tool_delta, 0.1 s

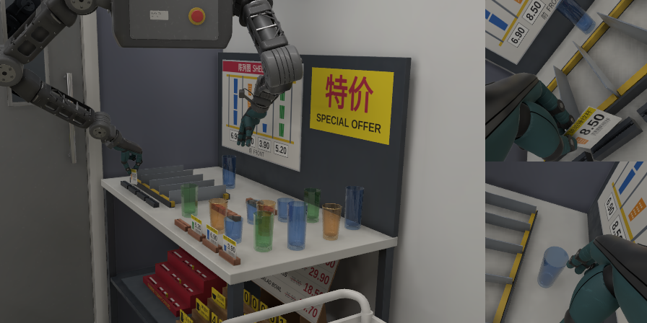R 11 330 1901, -16 97 -18, -24 14 96, 96, tips 15 -12 123, 21 106 124, 4 106 125, -13 107 122. L -398 443 1928, -7 95 30, -84 10 -53, 0, tips 15 -39 124, 24 -50 125, 6 -52 125, -10 -42 56. Base. Camera 519, 0 20 98, 100 -1 0

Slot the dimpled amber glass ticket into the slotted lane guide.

R500500500 L500501502500500500500t501490497i499505498m500504498r500500500
